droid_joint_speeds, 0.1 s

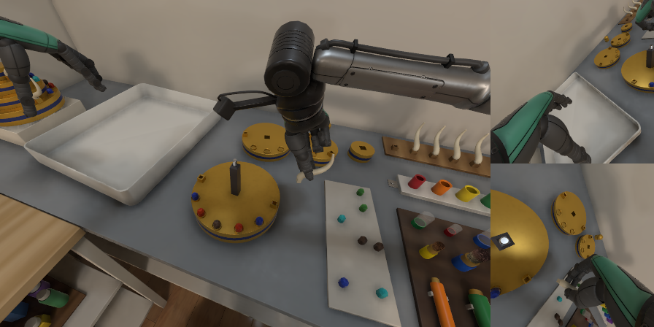R joints 111 38 -88 113 77 -113 73, 456 -144 117, -42 -33 -85, 90 -25 -35, 6, tips 15 38 124, 24 58 125, 7 58 125, -10 42 56, -22 42 51. L joints 124 71 -90 96 106 -72 -12, 563 303 223, 0 0 -100, -79 61 0, 96, tips 15 12 123, 21 -106 124, 4 -106 125, -13 -107 122, -28 -104 102. Torso joints 147. Base. Head -3 31. Camera 200 -5 405, 70 -4 -72, -5 -100 1

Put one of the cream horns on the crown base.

[0.31, -0.35, -0.39, -0.16, 0.56, 0.09, 0.98, 1.00, 0.000, 0.000, 0.000, 0.000, 0.000, 0.000, 0.000, 0.000, 0.000, 0.000, 0.000, 0.000, 0.000, 0.000, 0.000, -0.01, 0.01, 0.00, 0.02, -0.01, 0.01, 0.01, 0.00, 0.000, 0.000, 0.000, 0.000, 0.000, 0.000, 0.000, 0.000, 0.000, 0.000, 0.000, 0.000, 0.000, 0.000, 0.000, 0.005, 0.000, 0.000, 0.00, 0.00, 0.00]
